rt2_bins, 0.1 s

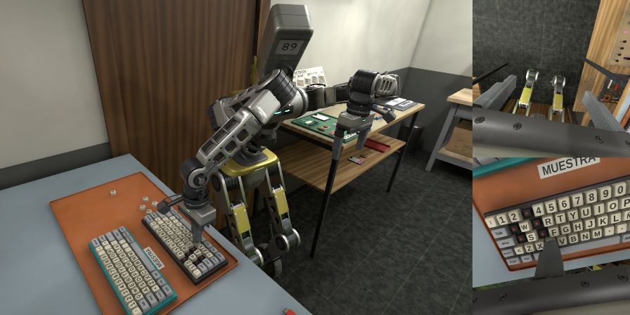R 300 -458 52, 0 0 -100, -99 -11 0, 0. L 398 14 243, 0 0 -100, 0 -100 0, 110. Base. Camera 822 -720 619, -71 52 -47, 57 82 4

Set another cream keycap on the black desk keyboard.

0 126 128 129 128 128 127 255 128 128 128 128 128 128 0 128 128 128
